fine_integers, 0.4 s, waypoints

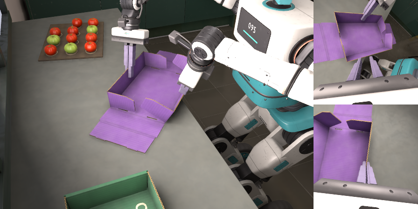R 560 -105 47, 13 29 -95, 80 -60 -8, 2. L 415 122 126, -3 -54 -84, -65 -63 42, 31. Base. Camera 689 837 673, -19 -75 -63, -97 24 0
55962,-10484,4688,-26103,-12847,-3685,198,41514,12235,12615,24242,-9143,2304,3082,0,0,0

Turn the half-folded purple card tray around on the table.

56571,-8059,4688,-23787,-16348,-3197,0,38852,18059,12615,24380,-5398,1655,1758,-1,-3,6
